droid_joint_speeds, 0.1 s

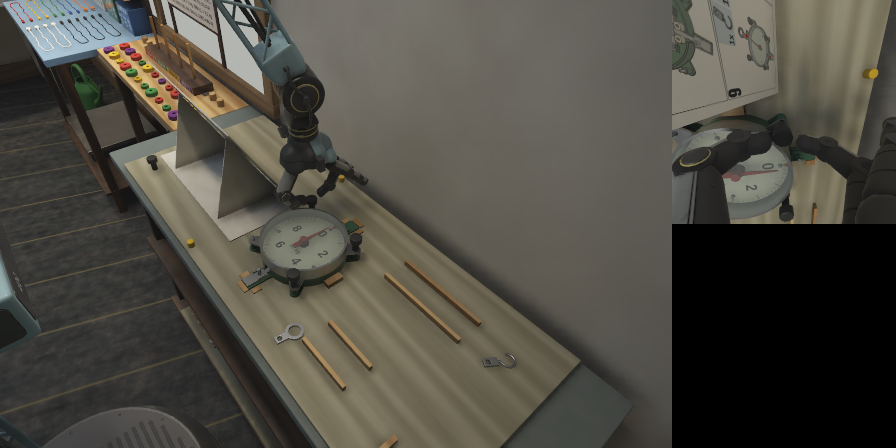R joints -17 47 -16 108 27 24 -12, 712 50 78, 8 -1 -100, 99 -10 8, 29, tips 0 -27 158, 30 124 158, 0 25 160, -30 124 158. Torso joints 633. Camera 268 -574 722, 46 56 -69, 78 -63 1

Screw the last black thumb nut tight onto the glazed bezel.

[-0.24, -0.20, -0.19, 0.10, -0.13, 0.07, 0.12, 0.79, 0.000, 0.000, 0.000, 0.000, 0.000, 0.000, 0.000, 0.000, 0.000, 0.000, 0.000, 0.000, 0.000]
